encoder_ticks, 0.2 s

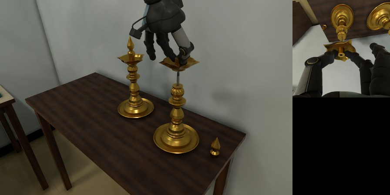R joints 4 31 4 125 -13 0 -82, 692 -1 325, 40 3 -92, -6 100 0, 17, tips 0 -21 175, 30 94 176, 0 19 178, -30 95 176. Torso joints 698. Camera 346 -462 522, 40 77 -50, 88 -48 -4
2096,2404,2092,3471,1901,2049,1114,17,0,-21,175,30,94,176,0,19,178,-30,95,176,698

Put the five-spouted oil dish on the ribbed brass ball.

2092,2409,2088,3472,1901,2041,1115,2,0,-2,167,30,94,176,0,-12,163,-30,94,176,698
